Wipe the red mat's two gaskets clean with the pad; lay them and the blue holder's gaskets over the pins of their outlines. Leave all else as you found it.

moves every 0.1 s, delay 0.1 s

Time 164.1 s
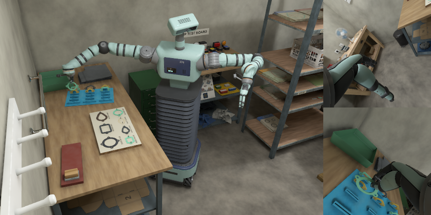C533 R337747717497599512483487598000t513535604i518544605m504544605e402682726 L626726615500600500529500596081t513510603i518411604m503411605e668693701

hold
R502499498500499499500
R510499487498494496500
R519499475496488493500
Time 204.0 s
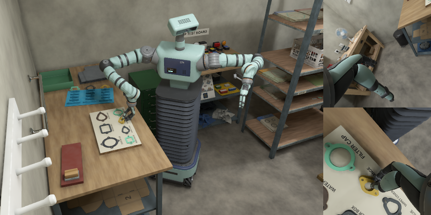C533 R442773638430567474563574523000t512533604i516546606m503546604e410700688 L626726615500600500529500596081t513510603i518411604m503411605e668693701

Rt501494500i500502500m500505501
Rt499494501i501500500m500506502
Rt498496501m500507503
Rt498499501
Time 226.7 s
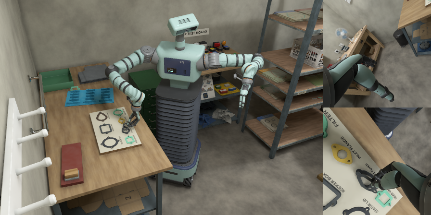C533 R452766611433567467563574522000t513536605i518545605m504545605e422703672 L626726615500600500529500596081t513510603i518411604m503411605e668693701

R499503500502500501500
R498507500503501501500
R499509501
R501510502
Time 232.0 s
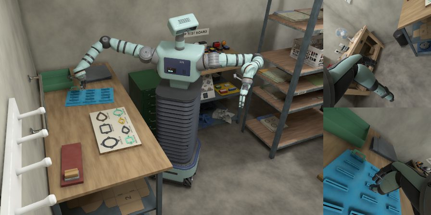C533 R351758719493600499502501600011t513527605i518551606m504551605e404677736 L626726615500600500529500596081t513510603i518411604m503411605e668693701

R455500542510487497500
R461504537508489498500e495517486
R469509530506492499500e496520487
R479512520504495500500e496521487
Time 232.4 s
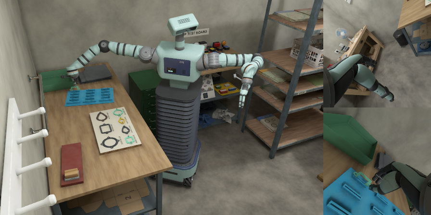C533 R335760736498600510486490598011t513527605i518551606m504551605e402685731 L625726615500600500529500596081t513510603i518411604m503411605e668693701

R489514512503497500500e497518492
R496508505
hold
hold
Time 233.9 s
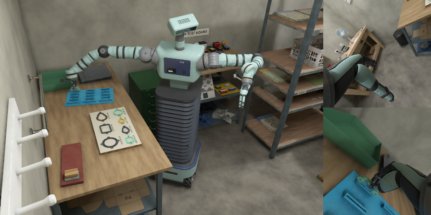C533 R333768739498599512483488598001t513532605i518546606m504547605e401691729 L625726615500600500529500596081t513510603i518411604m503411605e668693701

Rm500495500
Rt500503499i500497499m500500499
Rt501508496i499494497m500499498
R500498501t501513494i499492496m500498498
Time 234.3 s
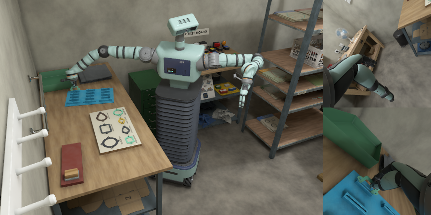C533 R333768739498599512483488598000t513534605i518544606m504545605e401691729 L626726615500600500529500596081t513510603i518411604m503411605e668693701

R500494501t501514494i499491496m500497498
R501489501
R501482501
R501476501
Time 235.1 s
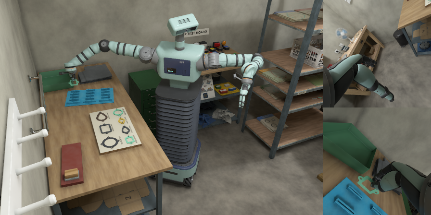C533 R333752739498599512483488598000t513535604i517544605m503545604e403681734 L626726615500600500529500596081t513510603i518411604m503411605e668693701

hold
hold
R512499488498502501500
R525499474496506502500
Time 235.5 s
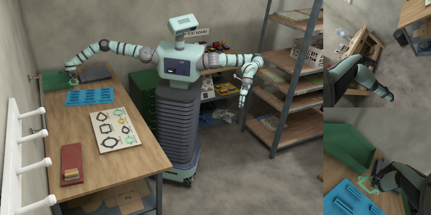C533 R335752737498599510484489598000t513535604i517544605m503545604e403679735 L625726615500600500529500596081t513510603i518411604m503411605e668693701

R534499465494509503500
R540500458492511504500
R543501455491512504500
R543501455491513504500
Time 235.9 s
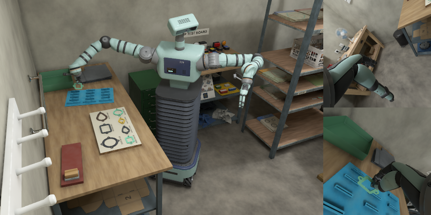C533 R351753718492600501499499600000t513535604i517544605m503545604e404675737 L626726615500600500529500596081t513510603i518411604m503411605e668693701

R543501455491513504500
R543501455491513504500
R543501454491513503500
R543501454491513503500
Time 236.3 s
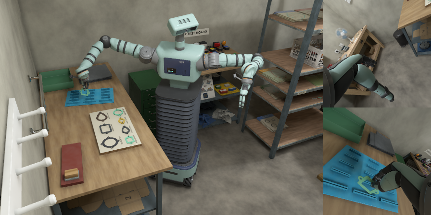C533 R368753697484598490518513598000t513535604i517544605m503545604e404675735 L626726615500600500529500596081t513510603i518411604m503411605e668693701

R543501454491513504500
R543501455491512504500
R544502455491512503500e497507478
R543502454491513503500e498507474
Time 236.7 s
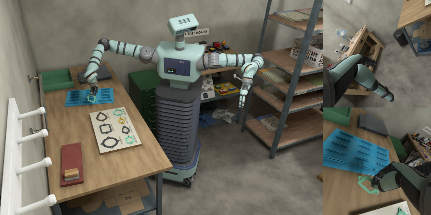C533 R384754679476595483532525591000t513535604i517544605m503545604e403678730 L626726615500600500529500596081t513510603i518411604m503411605e668693701

R543501454490513504500
R543502454491512504500
R543502454491512504500
R543502454490512504500
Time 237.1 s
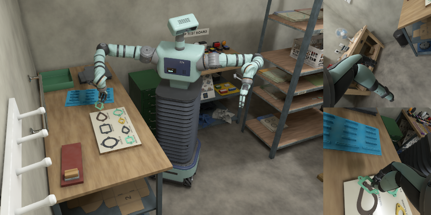C533 R402755658465591476546539580000t513535604i517544605m503545604e402682717 L626726615500600500529500596081t513510603i518411604m503411605e668693701

R543501454490513504500
R543501455491513504500
R543502454491512504500
R543502454490512504500
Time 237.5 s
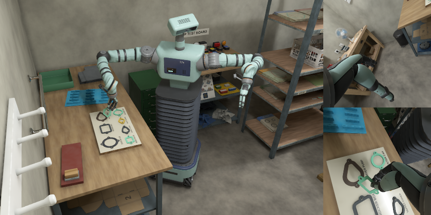C533 R422756634452583472557554562000t513535604i517544605m503545604e406691695 L626726615500600500529500596081t513510603i518411604m503411605e668693701

R543502454490512504500
R543501454491512504500
R543501454491512504500
R542502454490512504500
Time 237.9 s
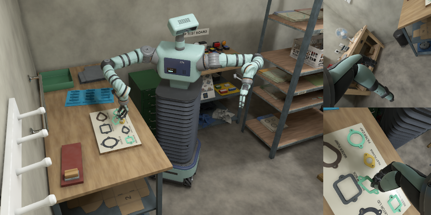C533 R440757613442576472563565543000t513535604i517544605m503545604e418697675 L626726615500600500529500596081t513510603i518411604m503411605e668693701

R541502455490512504500
R539503457491511504500
R534508464493508503500
R526513472494506502500
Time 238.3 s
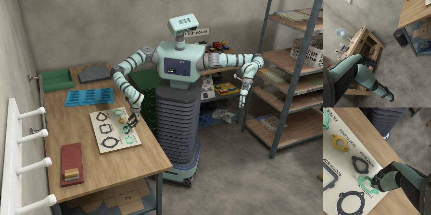C533 R456760594433569474565572525000t513535604i517544605m503545604e436702659 L626726615500600500529500596081t513510603i518411604m503411605e668693701

R515517483496504502500
R507516493
R502510499
R499503501499500500500
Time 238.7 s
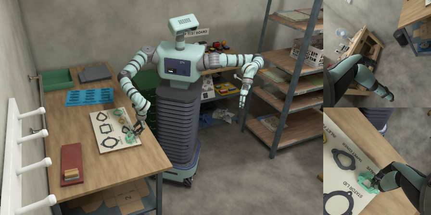C533 R461766588430567474564574520000t513535604i517544605m503545604e444706656 L626726615500600500529500596081t513510603i518411604m503411605e668693701

R499499501
hold
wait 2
R498499502
Rt502512496i499490496m500497499
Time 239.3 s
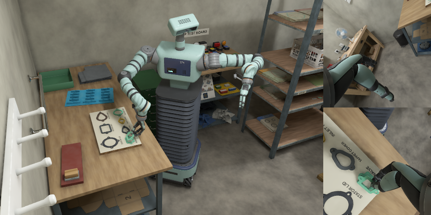C533 R461766588430567474564574520000t513535604i517544605m503545604e444706656 L626726615500600500529500596081t513510603i518411604m503411605e668693701

hold
hold
R498501500500499499500
R498504498499498499500
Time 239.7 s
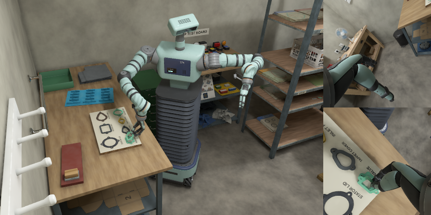C533 R460766588430567474564574520000t513535604i517544605m503545605e444706656 L626726615500600500529500596081t513510603i518411604m503411605e668693701

R499507499
R500510501
R500511502
R501509502
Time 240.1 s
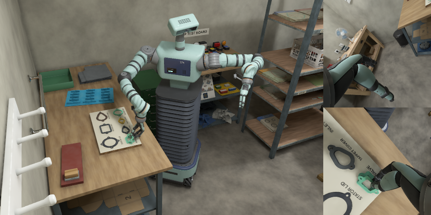C533 R460770588431567472564574520000t513535604i517544605m503545605e444708656 L626726615500600500529500596081t513510603i518411604m503411605e668693701

R501505502
hold
hold
hold
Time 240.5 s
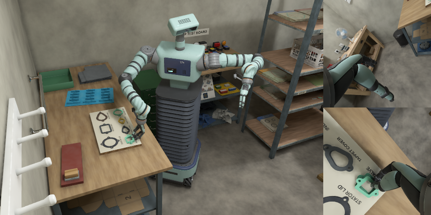C533 R460773588431567472564574520000t512535604i517544605m503546605e445710656 L626726615500600500529500596081t513510603i518411604m503411605e668693701

Rt501496500i500503501m500504500
Rt501498499
Rt502498499i499503500
Rt502497499i499503500m500504500
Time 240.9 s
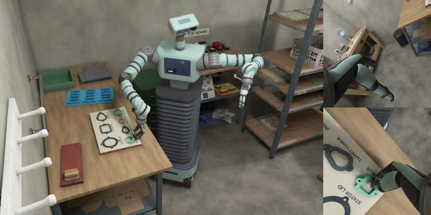C533 R460773588431567472564574520001t512533604i517546606m503547605e445710656 L626726615500600500529500596081t513510603i518411604m503411605e668693701

R499499501t501495500i500503500m500505501
Rt501492501i500501500m500506502
Rt499495501i501499500m499505502
Rt498498501m499503502
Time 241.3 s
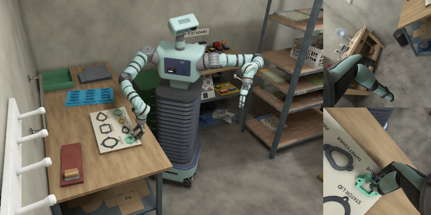C533 R460773588431567472564574520008t514527604i516548606m503548604e445710656 L626726615500600500529500596081t513510603i518411604m503411605e668693701

Rt498501501m499502502
Rt498502500m499501501
Rm500501502
Rm500502502
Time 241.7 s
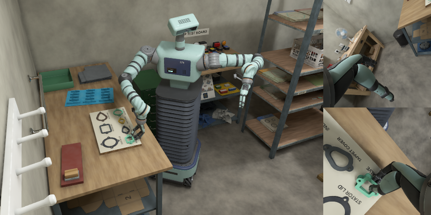C533 R460773588431567472564574520008t512527605i517547606m503548605e445710656 L626726615500600500529500596081t513510603i518411604m503411605e668693701

Rm501503502
Rm501503501
Rt501507499i501498499m501500499
Rm501497499
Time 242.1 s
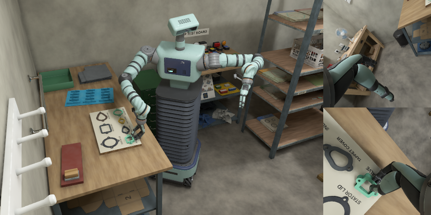C533 R461773588431567472564574520007t512528604i517547606m503548606e445710656 L626726615500600500529500596081t513510603i518411604m503411605e668693701

Rt501507499m500495498
Rt501506499m500496499
Rt501506499m499496499
Rt501506499
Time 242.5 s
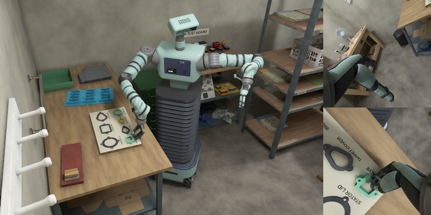C533 R460773588431567472564574520000t512533604i518545605m504546605e445710656 L626726615500600500529500596081t513510603i518411604m503411605e668693701

Rt501507498
Rt501509497i499500500
Rt502511496i499498500m501495498
Rt502511496
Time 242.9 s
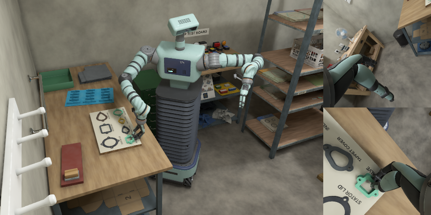C533 R460773588431567472564574520000t512535604i518547606m503546606e445710656 L626726615500600500529500596081t513510603i518411604m503411605e668693701

hold
hold
R500499502500498500500
R500499502501496500500
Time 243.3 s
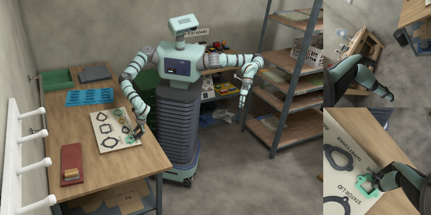C533 R460773588431567472564574520000t513536604i517547606m503546606e445710656 L626726615500600500529500596081t513510603i518411604m503411605e668693701

R500498502504497501500t499500500i501499499m500500499
R500498501506499502500
Rt500500499m500501499
R500499501502500500500t500502499i501497499m501499499
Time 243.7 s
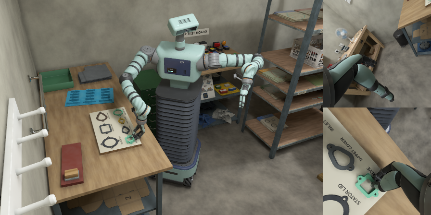C533 R461773588431568473562574527000t513535604i518547606m503547606e448709654 L626726615500600500529500596081t513510603i518411604m503411605e668693701

Rt501503498i500495499m501498499
R499499502500500500500t501505498
hold
Rt499494500i500503500m500503500
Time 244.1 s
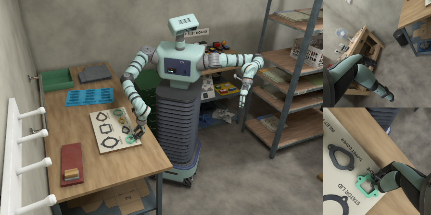C533 R461773588431568474562573528000t513534603i519546606m504546605e448709654 L626726615500600500529500596081t513510603i518411604m503411605e668693701

Rt500495500
Rm500504500
Rt500495500i500502500m500504500
Rt500498500m500505501
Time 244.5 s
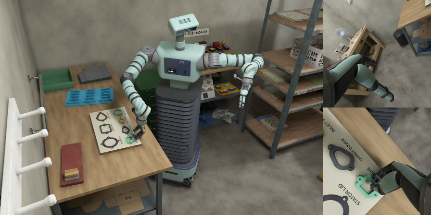C533 R461773588431568474562573528004t513530603i519548606m504546604e448709654 L626726615500600500529500596081t513510603i518411604m503411605e668693701

Rt500499500i500499500m500506502
R500499501t500501500i500499500
hold
Rm500505502
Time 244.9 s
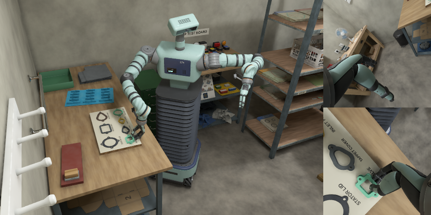C533 R461773588431568474562573528006t513528603i519548606m504547604e448709654 L626726615500600500529500596081t513510603i518411604m503411605e668693701

Rm500504502
hold
Rm500503502
hold
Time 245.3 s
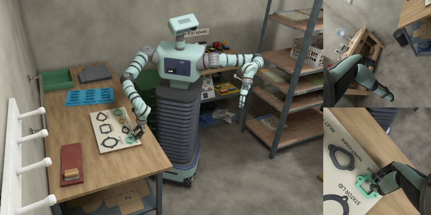C533 R461773588431568474562573528006t513529603i519548605m504547604e448709654 L626726615500600500529500596081t513510603i518411604m503411605e668693701

hold
Rm499505502
R501499501t500498501i499503500m499505501
R504497503m499506501
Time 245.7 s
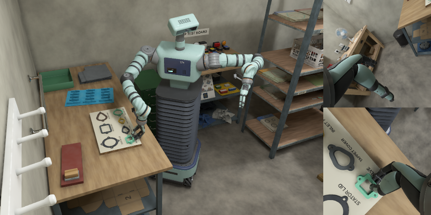C533 R461773588431568474562573528006t513529604i519548605m504548605e448709654 L626726615500600500529500596081t513510603i518411604m503411605e668693701

R508493504i499503500m499506501
R511485506m499506501
R511483506m500502500
R506489504m500499500
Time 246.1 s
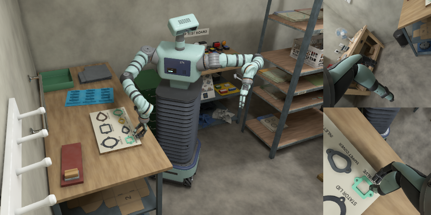C533 R465768590431568474562573528013t512527604i518551605m503554606e448706654 L626726615500600500529500596081t513510603i518411604m503411605e668693701

R501496502
hold
hold
R499493501t500496500i500505500m500504500
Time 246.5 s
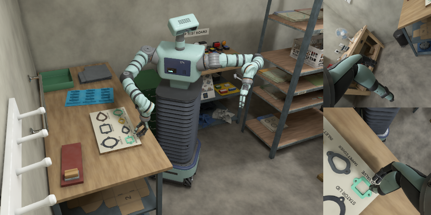C533 R466768590431568474562573528012t513527604i518551605m503552606e448706654 L626726615500600500529500596081t513510603i518411604m503411605e668693701

R500485502t500490500i500510500m500509500
R502474503t500485500i500515500m501515500
R506465504t500482500i500517500m501517500
R513460507t500484500i500515500m500515500
